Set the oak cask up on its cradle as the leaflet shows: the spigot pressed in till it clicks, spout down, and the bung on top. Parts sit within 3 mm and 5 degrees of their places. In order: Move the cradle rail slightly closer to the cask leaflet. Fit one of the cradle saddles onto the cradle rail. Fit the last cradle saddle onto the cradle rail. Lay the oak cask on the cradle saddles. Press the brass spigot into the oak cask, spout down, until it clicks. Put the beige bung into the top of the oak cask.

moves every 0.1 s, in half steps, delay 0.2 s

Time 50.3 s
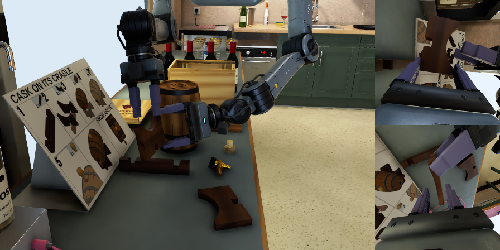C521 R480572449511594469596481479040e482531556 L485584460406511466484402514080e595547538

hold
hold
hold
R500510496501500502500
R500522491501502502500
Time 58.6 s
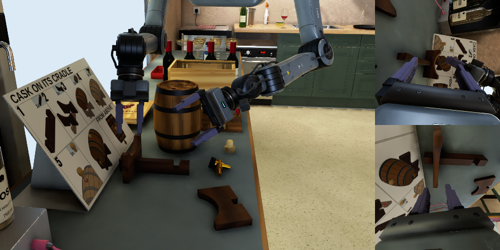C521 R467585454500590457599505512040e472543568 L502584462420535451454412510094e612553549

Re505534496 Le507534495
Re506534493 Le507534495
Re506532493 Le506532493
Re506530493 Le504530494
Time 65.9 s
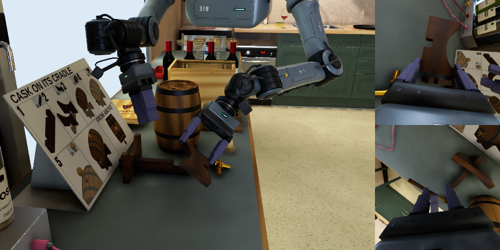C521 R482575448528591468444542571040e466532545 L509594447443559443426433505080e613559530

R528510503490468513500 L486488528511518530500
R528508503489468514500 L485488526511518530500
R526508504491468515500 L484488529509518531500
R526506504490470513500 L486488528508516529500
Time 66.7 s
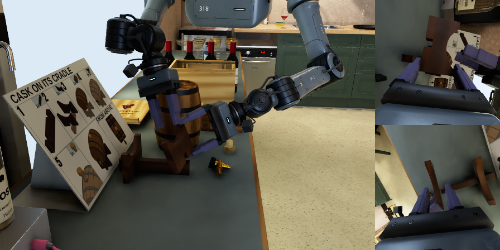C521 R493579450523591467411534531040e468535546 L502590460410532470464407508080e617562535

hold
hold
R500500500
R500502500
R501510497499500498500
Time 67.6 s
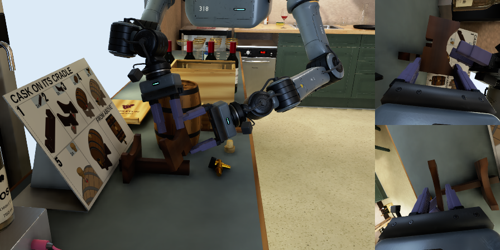C521 R495582449524591466410534527040e468536546 L502589460409529471467406507080e616562535

R507524490
R504512494
R502504499
hold
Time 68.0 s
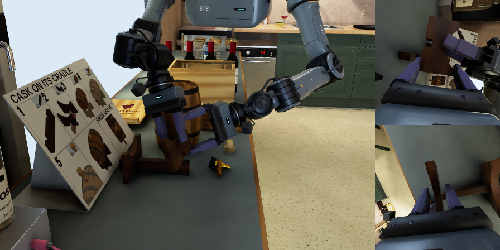C521 R497589447525591467410534526040e469535546 L502589460409529471467406507080e616562535

R500500500500500500460
hold
R500500500
hold
hold
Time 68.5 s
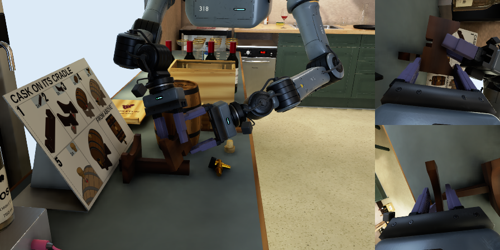C521 R497589447525591466410534526040e469535546 L502589460409529471467406507080e616562535

hold
hold
hold
L500500500501502502514
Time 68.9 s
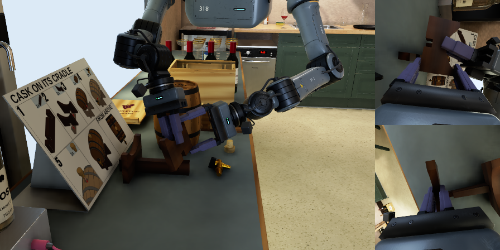C521 R497589447525591466410534527016e469536546 L502589460409529471467406507080e616562535

hold
hold
R500500500499500498500 L500500500498500501500
hold
hold
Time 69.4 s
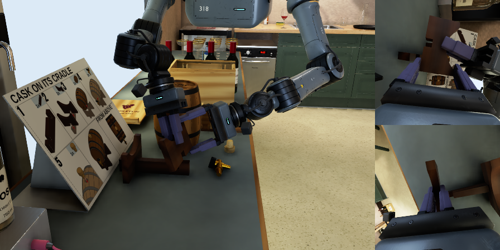C521 R497589447524591466410534527016e469536546 L502589460409529472468406507084e616562535

L502500499
L510496502
L522494506
R500498500499498503500 L539492509
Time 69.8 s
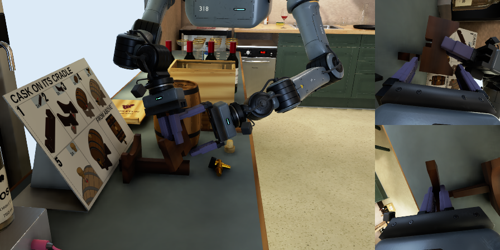C521 R497589447525591466410535527016e469536546 L502589460408529472468406508094e616562535

R500498500501496506500 L556490508
R499500503501496513500 L567490503
R499500507500492520500 L572494499
R498504516503488527500 L561498495e539492514
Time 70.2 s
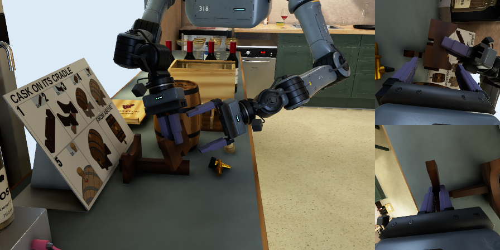C521 R497589447523591467409532526016e469535546 L510587462409529472468406508094e624561538

R500508524504486529500 L546502495e524494509
R499510529505486526500e511514506 L526502495
R498514531506488524500 L512502497
R500512526505492517500
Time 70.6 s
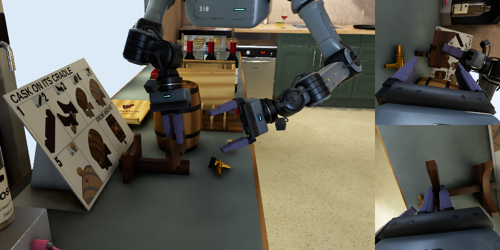C521 R497590450508595469403515518016e471536546 L524587461408529472468406508094e633559541

R501508517505494511500 L500498500
R500502509
hold
R500500500
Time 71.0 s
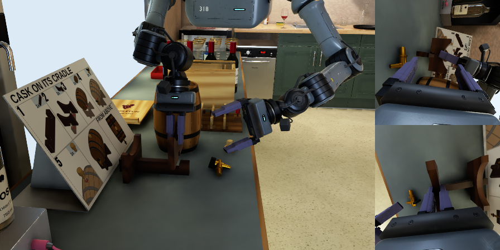C521 R497593456497596473401500511016e472538547 L525587461408529472468406508094e634559541

hold
hold
R500500500
R500504500
R500510500
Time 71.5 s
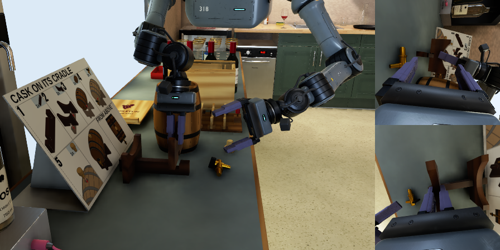C521 R497593456497596473401500511016e472538547 L525587461408529472468406508094e634559541

R500514500497498499500
R500524500
R500532500
R503538501
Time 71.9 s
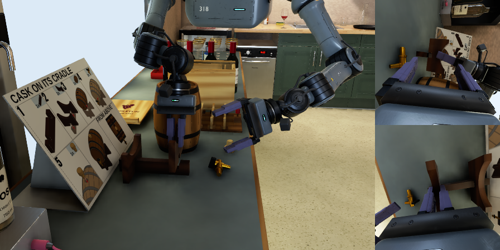C521 R497595456498596472401501510016e472539548 L525587461408529472468406508094e634559541

R502536499
R500528500
R498518501
R498508501
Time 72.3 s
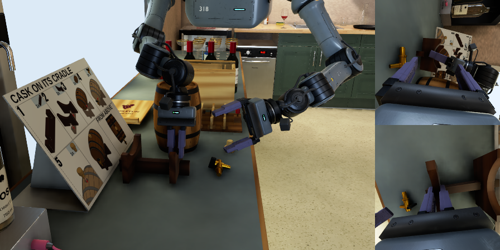C521 R497603456498596472401501510016e471541549 L525587461408529472468406508094e634559541

hold
R500502500 L500502500
hold
R500502500500500500524
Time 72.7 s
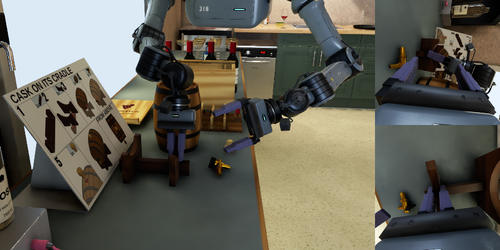C521 R497605456498596473401501510016e471541549 L525587461408529472468406508094e634559541

hold
hold
hold
hold
hold
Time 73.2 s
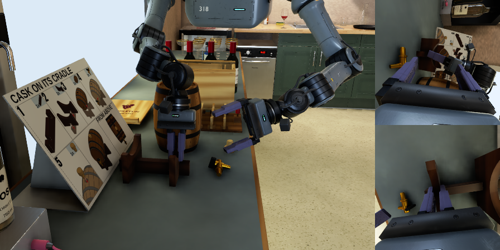C521 R497605456498596473401501510016e471541549 L525587461408529472468406508094e634559541

hold
hold
R500498500
R501492502
R500484504
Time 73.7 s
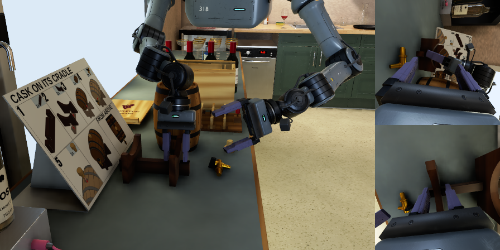C521 R497605456498596473401501510040e471541549 L525587461408529472468406508094e634559541

R500472509
R501460513 L500498500
R500456511 L498492501503502501500
R500458509499498498500 L495484502504506505476
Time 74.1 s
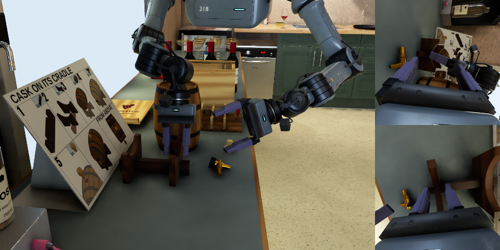C521 R497600458498596473401501510040e471542550 L525587461408529472468406508094e634559541

R499466503497498497500 L490470502506514508500
R497478499496498495500 L485458505508520514500
R495486493495496493500 L480446504510524518500
R494492492493494494500 L477438508513528519500
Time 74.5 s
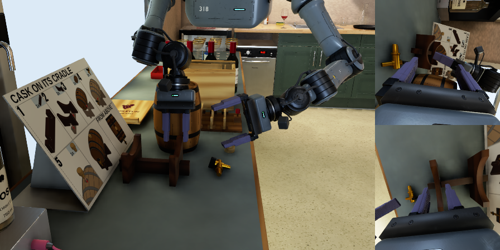C521 R497592459500596471400503509040e471542550 L524582462405525480473404507094e633558538

R492494492492494492500e488512512 L479434507513530519500
R494494492494494492500 L479436507511530519500
R496494491492496492500 L480436509513528520500
R493494490493496494500 L480436509513528520500
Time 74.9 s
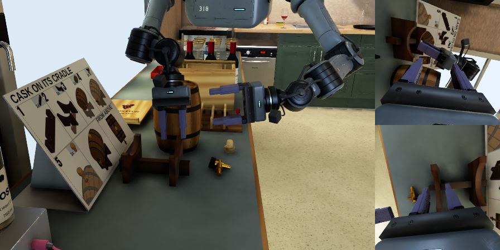C521 R495590457506594466400509505040e468544552 L519568463401512502488401502070e627552528

R492494492493494494500 L480436509511530519500
R493492490492494492500 L481436506510530518500
R493494490494496492500 L482442510505528517500
R494494492494496492500 L483452516500526515500
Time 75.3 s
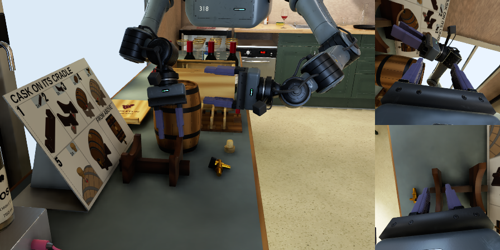C521 R494588455512591461401513500040e465545553 L514554465403495525503400493070e618544517

R495494493492494492500 L484462522490524511500
R494492492492494492500 L484472524479522507500
R493492490492494492500 L486482528474520505500
R493492490492494492500 L487486530470520507500
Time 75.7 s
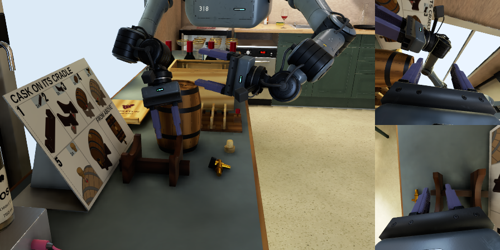C521 R493587453519588457402519496040e462545554 L511544469411487543512401496070e608531507

R494494492492496492500 L486486532470520507500
R494492492492496492500 L484486533469520505500
R494492492492494492500 L484488533469520505500
R494492492492494492500 L485488531470520507500
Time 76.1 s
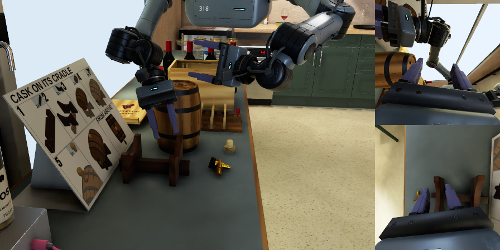C521 R491585451526584453404525491040e460546556 L508540476419495558517403516070e604519502

R494492492494494492500 L486490528469520505500
R494492492494494492500 L486492528469520503500
R494492492493496494500 L488496527470518500500
R495496493493496494500 L489504525470516496500
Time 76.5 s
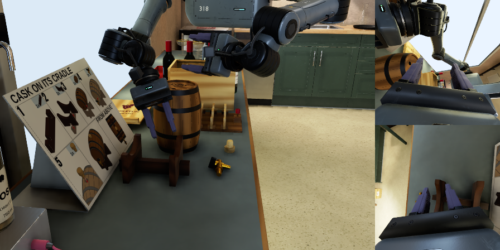C521 R490583449534580450406530485040e458546556 L504538482429508570525410535070e600508500

R496496495496496495500 L492512521469514489500
R496496495496498495500 L493516518468512486500
R498494495496498495500 L493516518469510485500
R498496496497498497500 L495518518469510485500
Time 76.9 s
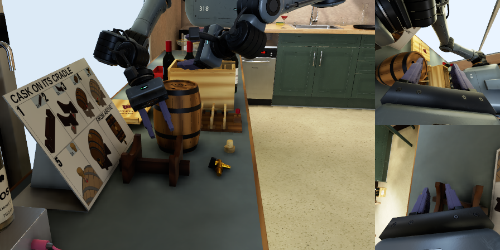C521 R489582448538577448408533480040e456546557 L502540488439528574526419553070e596498499

R496496495497498497500 L495518518469512483500
R496496495496496495500 L494518516469512483500e477462502
R496496495496496495500 L494518516467510484500e481470506
R498496496497498497500 L494516516467510484500e485466505
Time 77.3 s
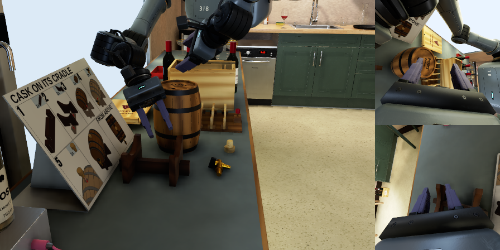C521 R488581447541574447409535478040e455546557 L501543492450552569523431569070e594488499

R498496496497498497500 L496516515469512485500
R496496495496498495500 L495516513469512485500
R496496495496498495500 L495516513469510483500
R496496495497496497500 L495516513469510483500
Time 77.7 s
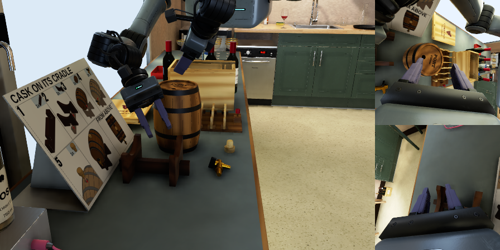C521 R488581446545571445411537475040e455546557 L500548495463573557522447582070e589481500

R496496495497496497500 L495516513468512486500
R496496495496498495500 L495514513468512486500
R498496496498498495500 L495514513469510483500
R497496497498498496500 L495514513469510483500
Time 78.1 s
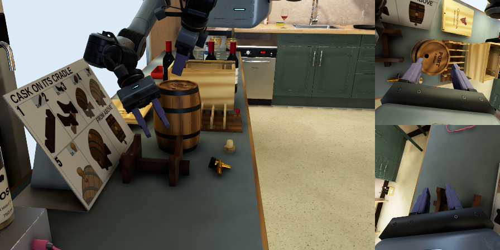C521 R487579445548568444412539472040e454545557 L498551498476589539524466591070e584473502

R496494495497496497500 L494512511469512485500
R497496497496496495500 L496512511469512485500
R498498496496498495500 L496510511470510487500
R498498496 L495508509475508487500
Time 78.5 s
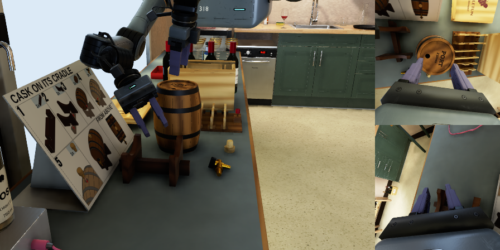C521 R486578444551565444414541469040e453544556 L497554500490598518529485594070e576467506

R499498498497498499500 L496506506483506490500
R499496498 L497504503489504494500
hold
L501500502497500499500
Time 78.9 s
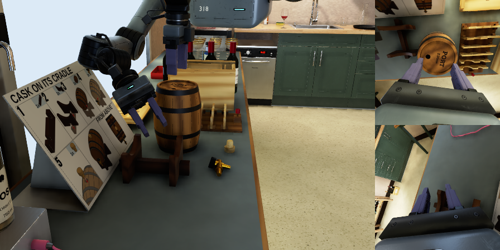C521 R486578443553563443415542467040e453544556 L496556502499600502534499594070e568462511

hold
L500500500
L500502500
L500510500
